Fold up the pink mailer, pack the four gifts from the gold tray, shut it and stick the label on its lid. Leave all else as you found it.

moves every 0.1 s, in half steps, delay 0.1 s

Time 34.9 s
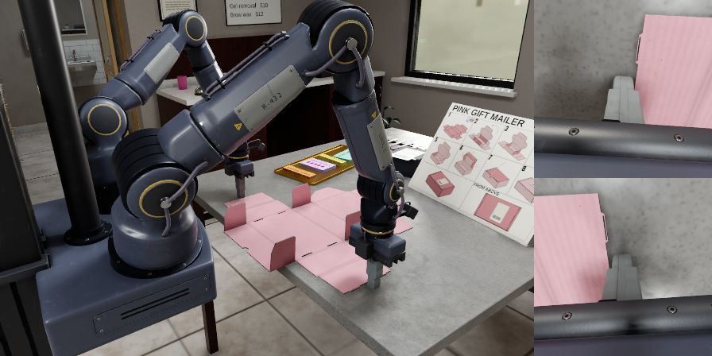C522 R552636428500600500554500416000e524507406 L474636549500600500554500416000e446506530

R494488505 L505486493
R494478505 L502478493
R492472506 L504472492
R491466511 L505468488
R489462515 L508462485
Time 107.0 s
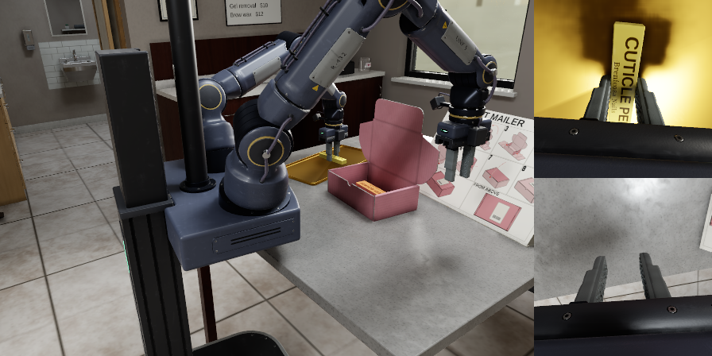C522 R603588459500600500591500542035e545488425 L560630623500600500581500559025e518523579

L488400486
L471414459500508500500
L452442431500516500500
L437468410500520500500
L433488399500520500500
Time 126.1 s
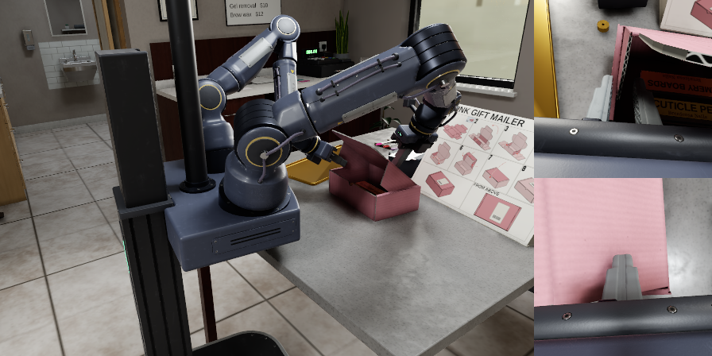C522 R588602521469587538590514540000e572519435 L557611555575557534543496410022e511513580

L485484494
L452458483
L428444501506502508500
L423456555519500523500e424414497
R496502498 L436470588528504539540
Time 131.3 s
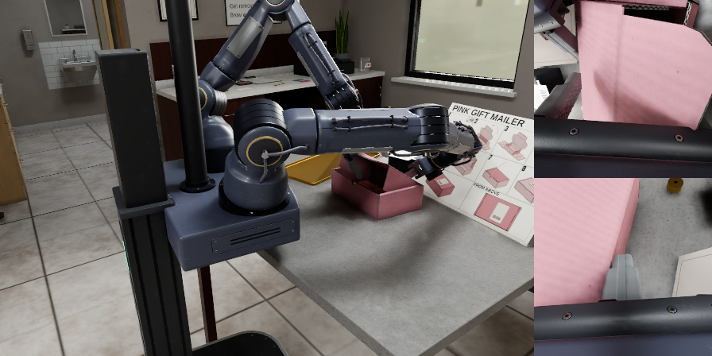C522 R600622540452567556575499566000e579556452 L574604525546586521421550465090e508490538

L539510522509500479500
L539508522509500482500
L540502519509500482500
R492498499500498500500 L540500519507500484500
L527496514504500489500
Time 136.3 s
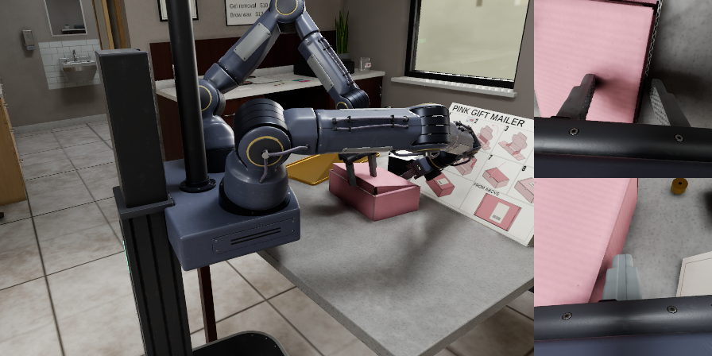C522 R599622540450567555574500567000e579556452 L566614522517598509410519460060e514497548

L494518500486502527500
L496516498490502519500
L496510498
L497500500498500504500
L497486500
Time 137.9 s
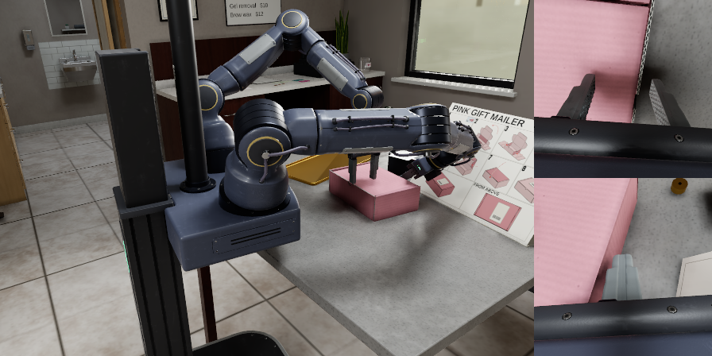C522 R599622540450567555574500567000e579556452 L566613522500600500408500460060e518510565

Le505556549
Le506546535
hold
hold
hold
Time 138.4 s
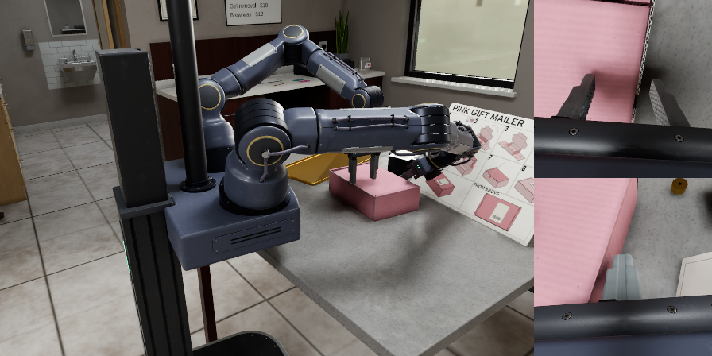C522 R599622540450567555574500567000e579556452 L566613522500600500408500460060e519520574

L501460504
L509424513502498499494
L532424544505492490500
L556454573511484482500e478482514
L573474595513480478500e485496516
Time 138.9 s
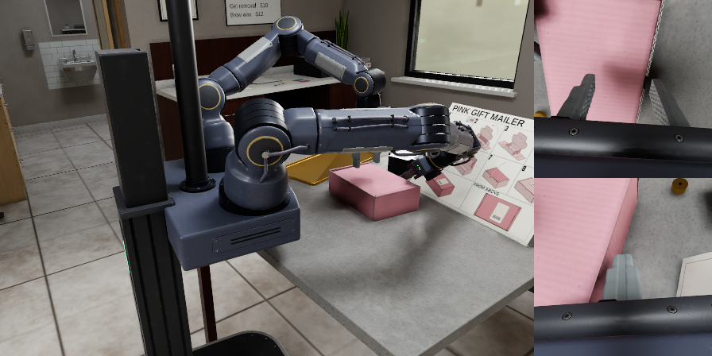C522 R599622540450567555574500567000e579556452 L570601527504600502410505457060e515514575

L577484600515480477500e492502512
L575488601515480477500
L575490601515480477500
L578492604515480477500
L575496601515482477500
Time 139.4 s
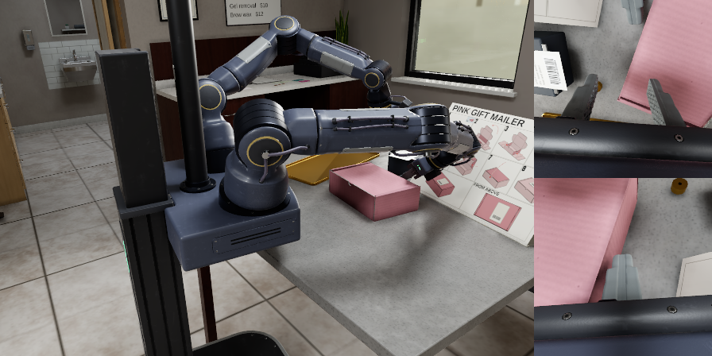C522 R599622540450567555574500567000e579556452 L590598553521596517422527443054e513514578

L568502592510488484500e515532506
L559510579e521546509
L552518571e524554506
L547520565502500499500e524552501
L529514541
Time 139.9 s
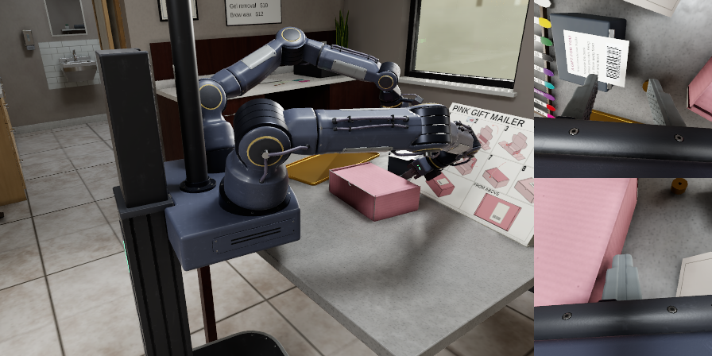C522 R599622540450567555574500567000e579556451 L607600575528593524429537440054e517522579

L510504515
hold
hold
hold
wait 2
L499498498
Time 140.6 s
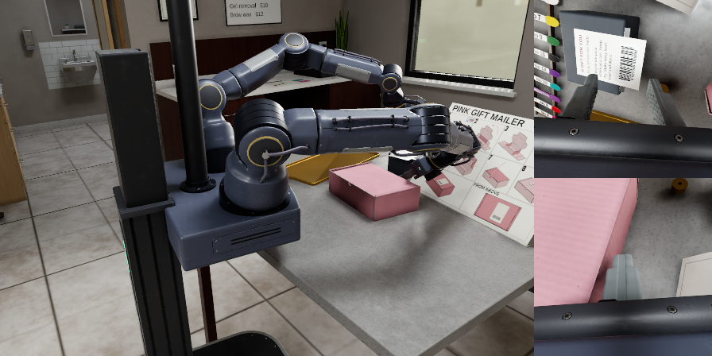C522 R599622540450567555574500567000e579556451 L610602579528593524429537440054e518526579

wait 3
L501536502
L505570506
L508582509
L509564511
L513538512
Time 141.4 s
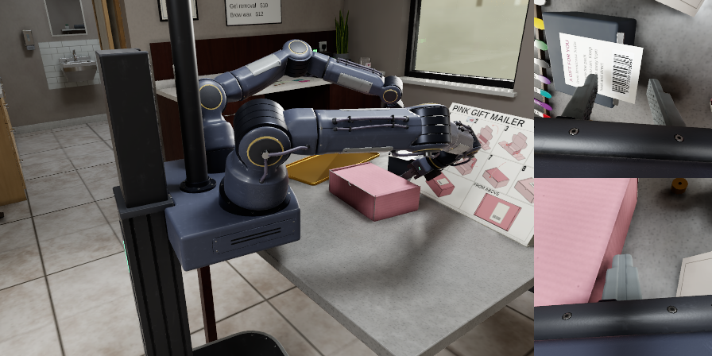C522 R599622540450567555574500567000e579556451 L611613580528593524429537440054e521532579

L518516519
L516492515
L509478508
L505470503
L504472505
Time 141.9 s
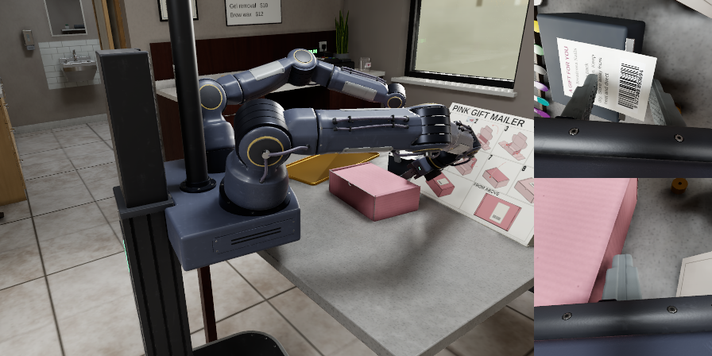C522 R599622540450567555574500567000e579556451 L615616583528593524429537440054e524538577

L503482503
hold
hold
L496498498499500498460
L496498498499500498460
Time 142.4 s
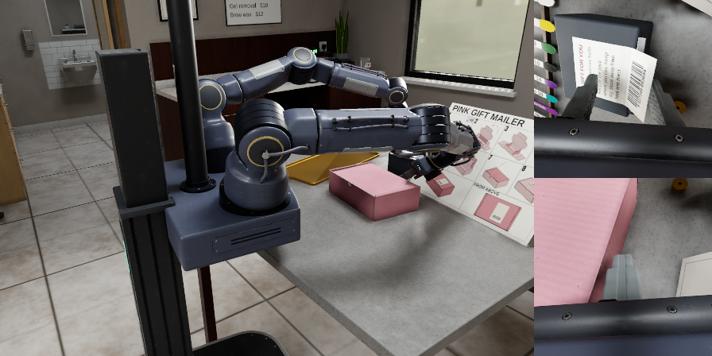C522 R599622540450567555574500567000e579556451 L616613584528593524429537440054e524536576

L497498500500500500460
hold
L497498500500500500460
L497498500502500499473
hold
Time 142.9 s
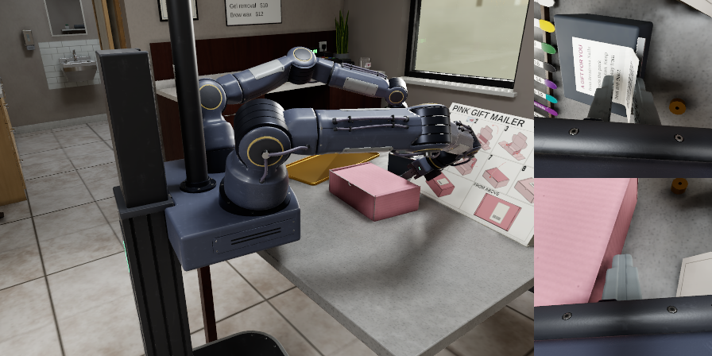C522 R599622540450567555574500567000e579556451 L616613584528593524429537440014e524536577

L499498498500500500500
hold
hold
L500498500
L497476500
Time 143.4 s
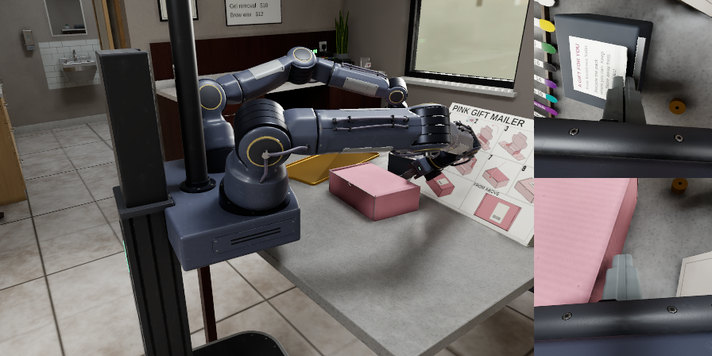C522 R599622540450567555574500567000e579556452 L616613584528593524429537440000e524536576

L497454500e496486501
L504434505e497484497
L506422508e502484490
L508414509502500499500
L501418502502500496500
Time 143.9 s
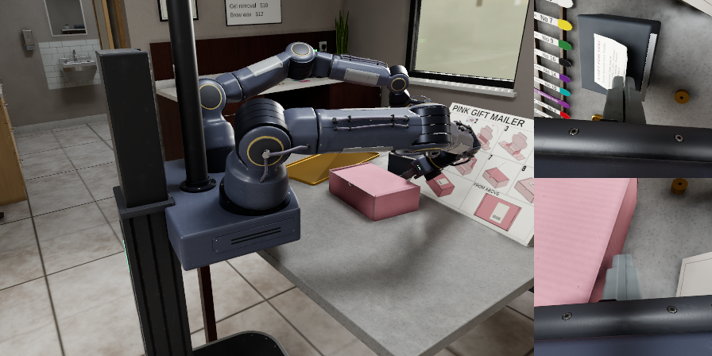C522 R599622540450567555574500567000e579556451 L617601585529593524429537440000e523532576

L483442480507504489500
L463466463511506482500
L448484455513508478500
L439488444513510476500e446430517
L429490432515512474500e449432504
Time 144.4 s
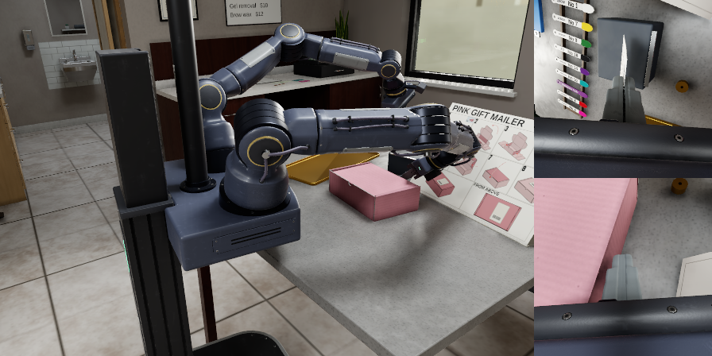C522 R599622540450567555574500567000e579556451 L612588579540587529432549446000e514517579

L421492423516512473500e454432489
L421492423516512473500e465442480
L421492423518512472500e476456478
L421492423518512472500e489470478
L426496421518512472500e507488478
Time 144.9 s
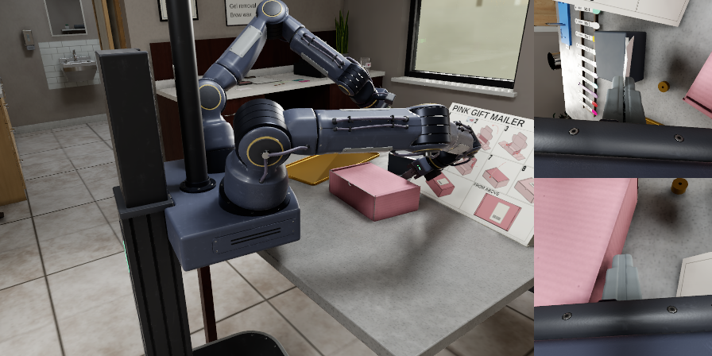C522 R599622540450567555574500567000e579556452 L593586561563569536442572462000e503501577

L433498415517512470500
L446508412517512470500
L459516411516510473500
L472526414515508477500
L477528417515508477500
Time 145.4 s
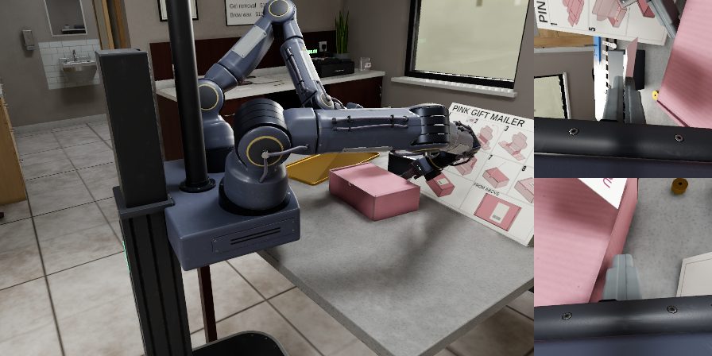C522 R599622540450567555574500567000e579556452 L578587540581546537459589479000e511503568

L484518448508506485500
L492506478
hold
L500500503500500500500
L498500501
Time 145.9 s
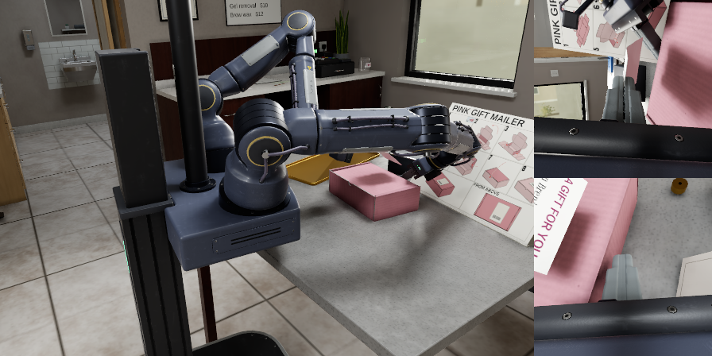C522 R599622540450567555574500567000e579556452 L575591529587534536468594486000e522511557

L498504501
L499522498
R497492500 L502544499
R502468499500502500500 L499550498
R503442497500504500500 L494544500
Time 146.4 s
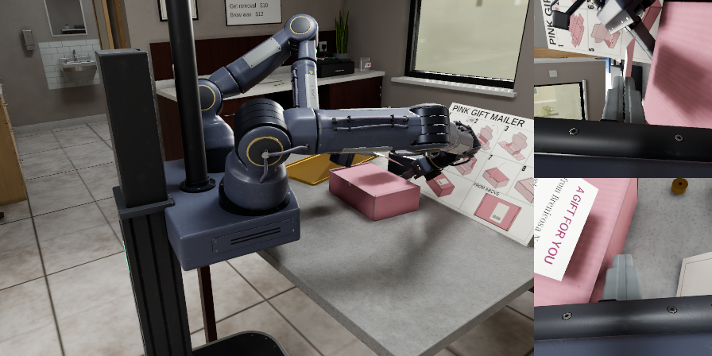C522 R599621540450567555574500567000e579556452 L576596528587534536468594486000e525514556

R482442489e501460465 L486540496
R455460481500502500500e503468448 L481540493
R435486476e501476442 L478536490
R434500478e497480450 L479534491e516530476
R452516483 L482528494e513520468
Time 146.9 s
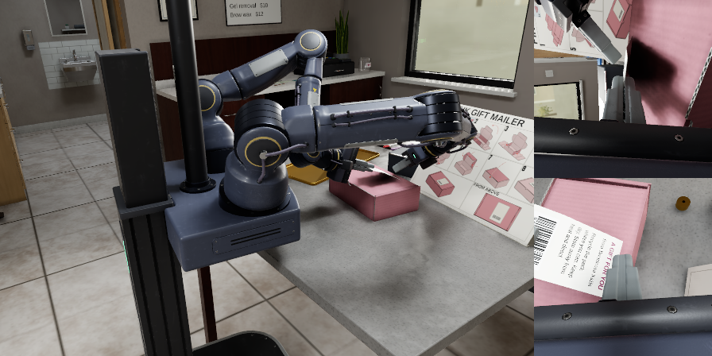C522 R592611537452567556576500565000e579547441 L573607527587534536468594487000e530524553

R478524493 L489522496500500500512e509512474
R493520498 L494512500e504506483
Le500502494
hold
hold
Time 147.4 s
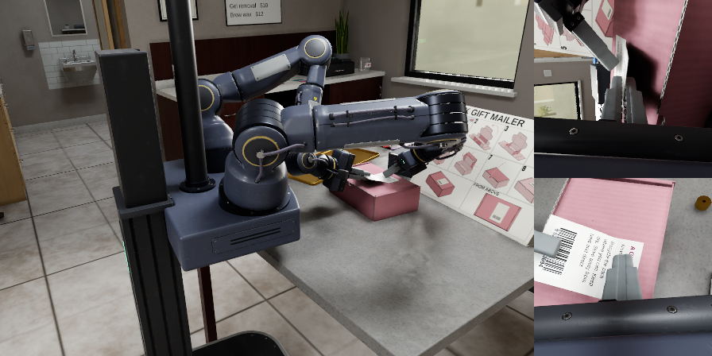C522 R586614534451566557576500565000e579547437 L570612526587534536468594487010e532527547

hold
L493498498
L473492489500500503500
L452484480496500508500e494474481
L457468484491500523500e470426499
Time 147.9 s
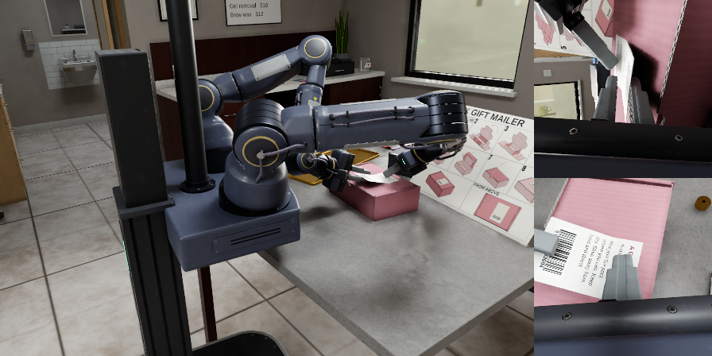C522 R586614535451566557576500565000e579547437 L569611526586535536468594487012e532527547

R497504500 L479458494483496533508e449402536
R507490502 L494466502468478527500e452426554
R521478506 L500486506455460515500
R540478510 L502500506448448507500
R556490513 L501504507449444504500
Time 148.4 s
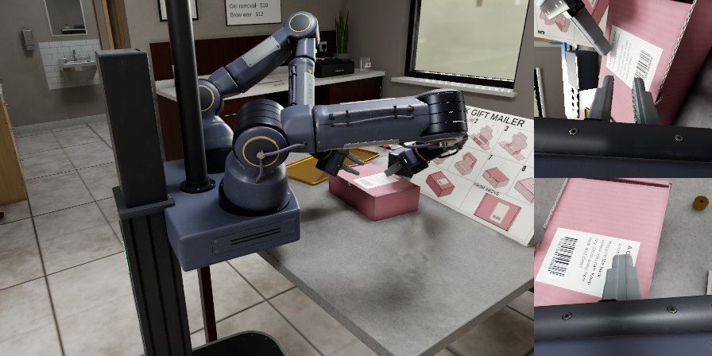C522 R588613535451567556576500565000e579546438 L564605524573558536455581462020e524511553

R561504514 L502504506450444503500
R560514512 L504506505449442504500
R534532506 L503506503449444504500
R507548502 L503506503449444504500e487520553
R488544495 L503506500449444504500
